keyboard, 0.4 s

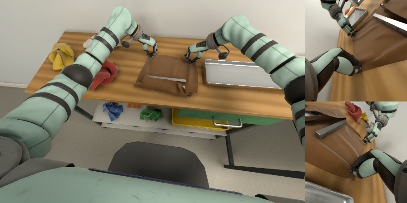R 180 452 436, -3 100 1, -94 -3 33, 0, tips 14 34 103, 18 46 104, 3 47 104. L -21 451 486, 3 100 0, -100 3 -9, 0, tips 12 -38 102, 18 -44 105, 3 -44 104. Base. Head 8 55. Camera 1313, -2 90 43, 100 2 0

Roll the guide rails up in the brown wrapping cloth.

R> a1 r15 s6 L> a2 r15 s7 index 0 1 0
